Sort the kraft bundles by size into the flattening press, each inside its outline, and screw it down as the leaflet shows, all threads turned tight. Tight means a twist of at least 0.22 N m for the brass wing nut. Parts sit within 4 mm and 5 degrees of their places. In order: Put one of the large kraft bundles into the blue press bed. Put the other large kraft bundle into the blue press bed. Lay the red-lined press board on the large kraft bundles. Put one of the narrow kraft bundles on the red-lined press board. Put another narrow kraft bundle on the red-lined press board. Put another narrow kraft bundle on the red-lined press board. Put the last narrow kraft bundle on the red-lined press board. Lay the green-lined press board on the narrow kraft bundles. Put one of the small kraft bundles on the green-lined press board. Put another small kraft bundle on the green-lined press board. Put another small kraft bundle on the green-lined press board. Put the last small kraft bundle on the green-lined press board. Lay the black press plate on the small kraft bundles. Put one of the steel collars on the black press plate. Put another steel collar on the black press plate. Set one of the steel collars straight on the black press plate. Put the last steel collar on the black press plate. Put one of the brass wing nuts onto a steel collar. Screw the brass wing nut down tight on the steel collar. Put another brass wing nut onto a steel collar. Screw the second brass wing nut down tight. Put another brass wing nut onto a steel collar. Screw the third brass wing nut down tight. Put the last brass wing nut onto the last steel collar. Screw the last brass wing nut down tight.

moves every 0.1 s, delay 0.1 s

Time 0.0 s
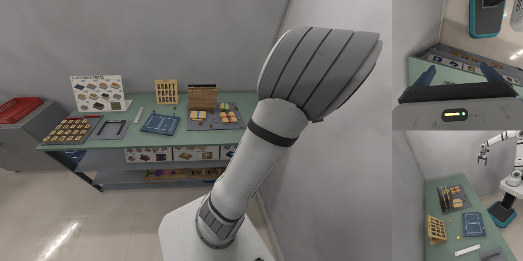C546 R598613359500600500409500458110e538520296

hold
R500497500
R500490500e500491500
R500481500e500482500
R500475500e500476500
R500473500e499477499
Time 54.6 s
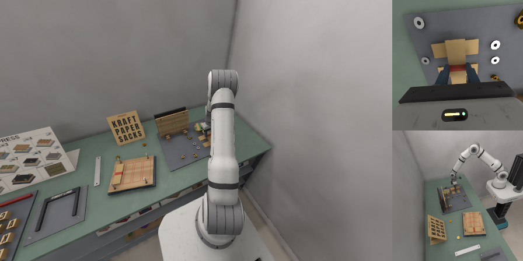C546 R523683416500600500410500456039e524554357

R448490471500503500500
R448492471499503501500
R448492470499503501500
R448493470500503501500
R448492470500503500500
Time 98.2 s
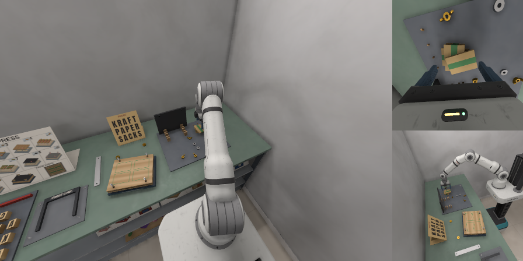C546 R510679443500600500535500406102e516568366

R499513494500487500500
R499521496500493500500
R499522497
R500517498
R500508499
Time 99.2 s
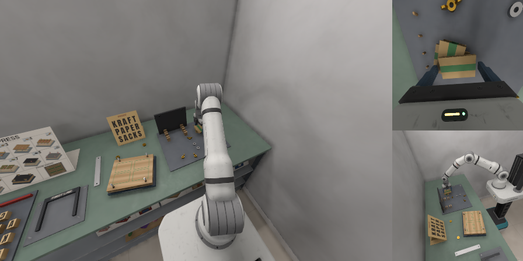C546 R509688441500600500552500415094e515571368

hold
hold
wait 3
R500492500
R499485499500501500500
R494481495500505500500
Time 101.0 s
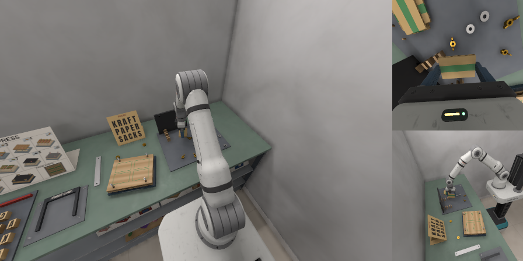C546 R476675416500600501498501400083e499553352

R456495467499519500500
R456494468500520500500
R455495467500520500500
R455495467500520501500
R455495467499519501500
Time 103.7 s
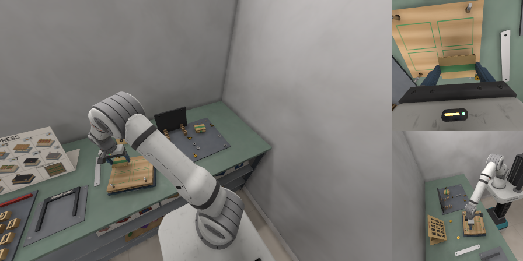C546 R391672355501600500402501480083e454555318

R499525499
R499521500
R500516500
R500512500500500501510
R500507500500500501505
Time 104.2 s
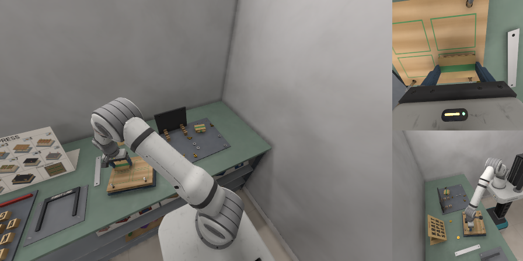C546 R391682354501600500402501481083e450561320

hold
hold
hold
hold
R500492500
R502484501
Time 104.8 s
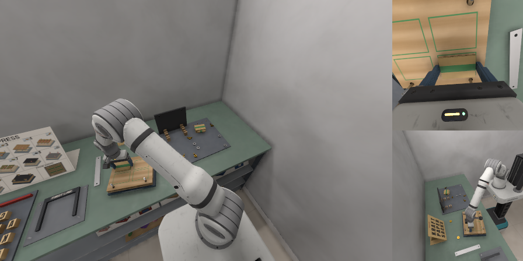C546 R391684354500600500402500481088e450562321

R508476505
R517474512500500500514
R529477523
R540483530
R546490535
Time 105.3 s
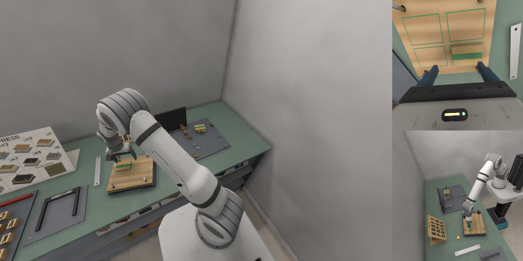C546 R399673361500600500402500481101e457554321

R547494536
R547497536
R547499536
R547499536
R548500536
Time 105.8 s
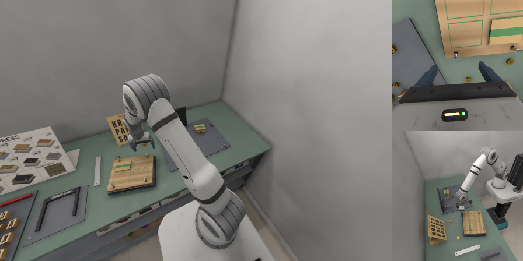C546 R423671379500600500402499481102e470549330

R547501536
R547501536
R547501535
R547501535
R547501536
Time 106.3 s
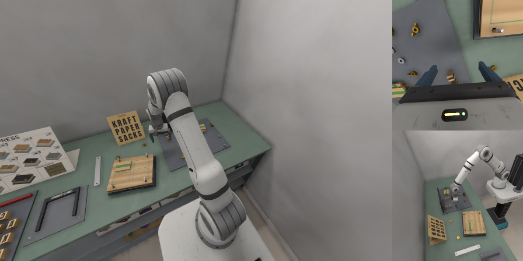C546 R447671397500600500402500481102e482548339

R547501536
R547500536
R547500536
R547500536
R547501536
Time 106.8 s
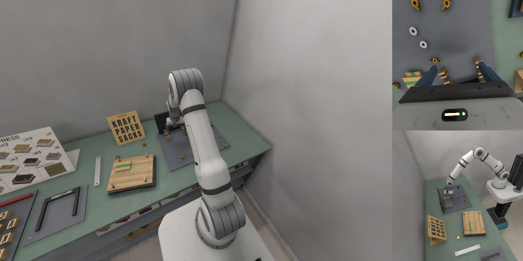C546 R471672416500600500402500481102e494551349

R547501536
R547501536
R547502536
R547504536
R545509534
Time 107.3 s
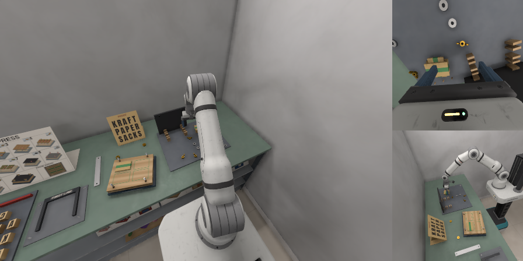C546 R495672434500600500402500481102e507558359

R541513531
R529518522
R517518513
R506513505
hold
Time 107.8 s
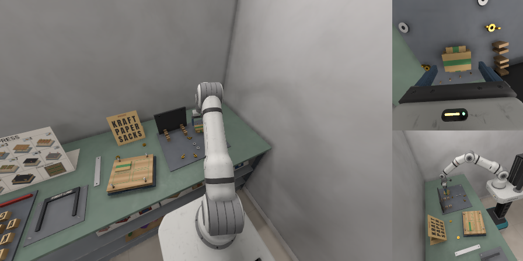C546 R510680445500600500402500481102e516570367

hold
hold
hold
R500507501500499500500
R500515502
R500520502500499500500
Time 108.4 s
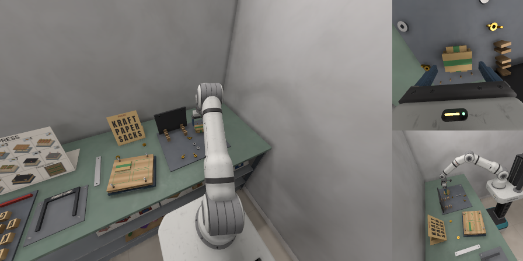C546 R510681446500600500402500480102e516571368

R499519502500499500500
R500515500
R500510500
R500505500
hold
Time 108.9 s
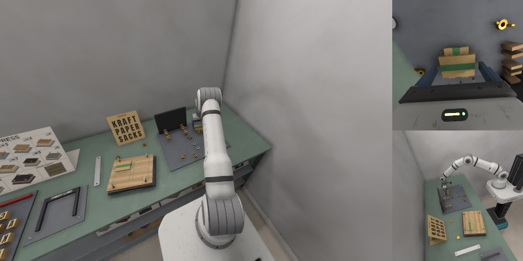C546 R510690446500600500402500479102e515577371

R500500500
R500500500500500500475
hold
hold
hold
hold
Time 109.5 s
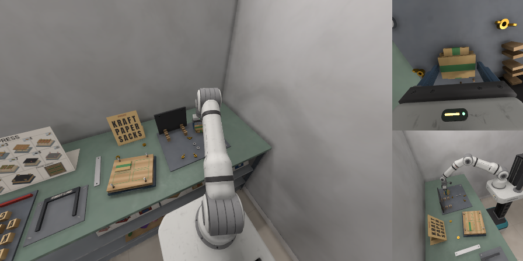C546 R510690447500600500402500479090e515578371

hold
hold
R500499499500500500493
R500499499500500500504
hold
R500500500
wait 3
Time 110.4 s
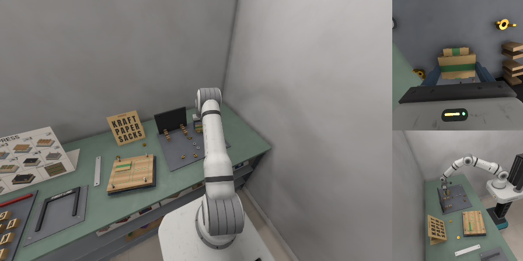C546 R510690446500600500402500479083e515578371

R501492500
R499484499
R494475494
R486473486
R475474476
R465479467
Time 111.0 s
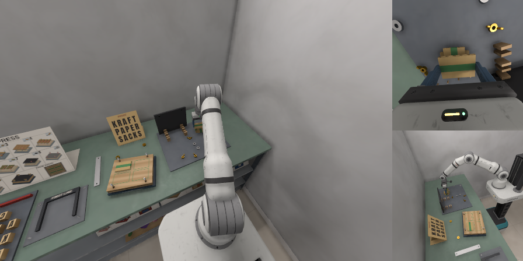C546 R508682444500600500402500479083e514571367

R460484462
R458488460
R458492459
R458494460
R458495460
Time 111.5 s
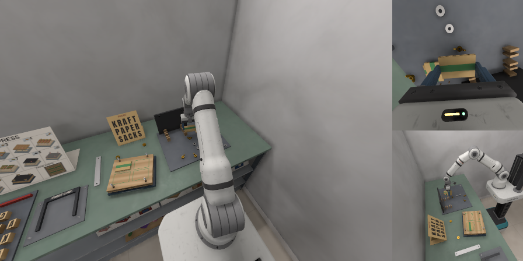C546 R488675426500600500402500479083e504556356

R458495460
R458496459
R458495459
R458495460
R458496460500501500500
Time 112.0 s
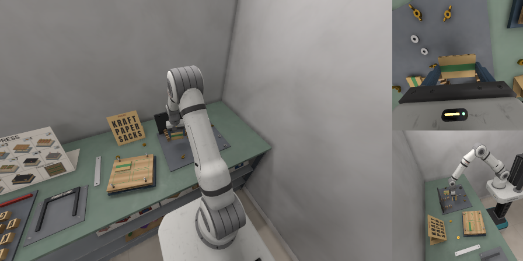C546 R465672403500600500402500479083e491547343

R458496460
R458496460
R458495460
R458496460
R458496459
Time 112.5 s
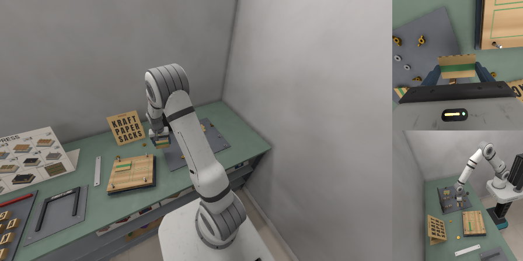C546 R443670383501600501402501480083e480543331

R458496460
R458496460
R458496460
R458496460
R458496460
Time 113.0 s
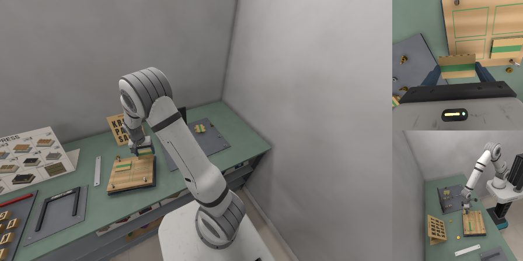C546 R424669365501600500402501480083e472542322

R458496460
R458497461
R459501461
R462506464
R472512474
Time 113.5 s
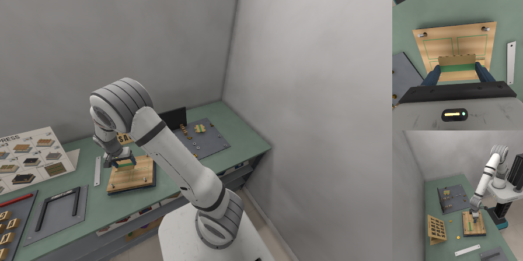C546 R402667345501600500402501480083e462545312

R484515485
R494511494
hold
hold
hold
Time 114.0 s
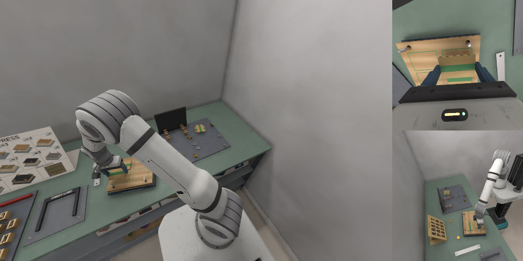C546 R394672337500600500402500480083e455549309

hold
R500510500500501500500
R499520500
R499524500
R499521501
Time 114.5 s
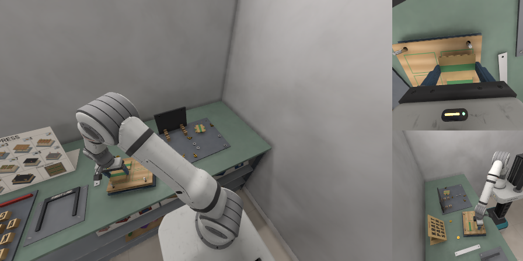C546 R394678337500600500402500481083e454551310

R500516500
R501513500500500500510
R500507500500500500505
hold
hold
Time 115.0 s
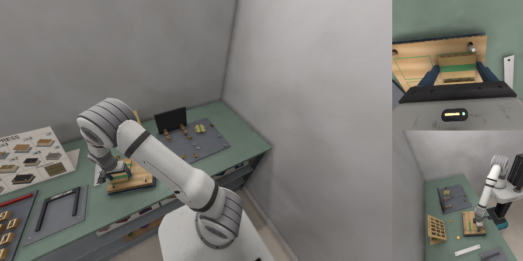C546 R394684337500600500402500481090e450556312

hold
hold
R500492500
R501484501500499500500
R507477506500495501500
R515475513500490500514
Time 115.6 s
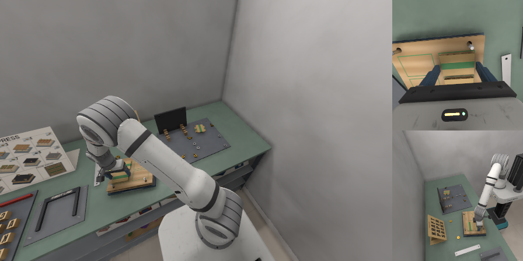C546 R394680337500600500402500480088e452554311

R526478524500486500500
R535484534500483500500
R541490539500483500500
R543494540500483500500
R543498540500484499500
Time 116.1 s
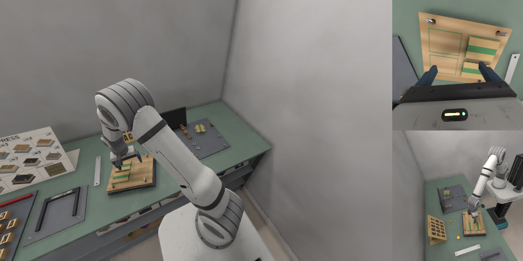C546 R412671354499600500412499452102e465545318

R543499540500485499500
R542500540500485500500
R543501540500485500500
R543502540500485500500
R543502540501485499500
